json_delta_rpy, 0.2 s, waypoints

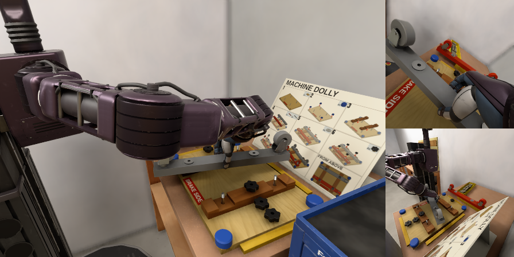R 438 -286 87, -11 5 -99, 24 97 2, 36, tips 14 16 104, 18 66 105, 4 64 105, -10 62 102, -23 60 92. Base. Camera 115 -725 435, 43 81 -41, 87 -50 -7

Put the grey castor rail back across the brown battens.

{"arm": {"position": {"x": 13.6, "y": -2.2, "z": 4.3}, "rotation": {"roll": 0.1, "pitch": 0.1, "yaw": -9.5}, "grip": 0.26, "thumb": {"thumb_x": 1.8, "thumb_y": 41.1, "thumb_z": -19.0}, "index": {"index_x": -0.7, "index_y": -24.7, "index_z": -7.0}, "middle": {"middle_x": 0.5, "middle_y": -15.5, "middle_z": -5.1}, "ring": {"ring_x": 0.8, "ring_y": -6.2, "ring_z": -1.7}, "little": {"little_x": -0.5, "little_y": -2.0, "little_z": -0.2}}, "base": {"forward": 0.0, "left": 0.1, "turn_left": 0.0}}
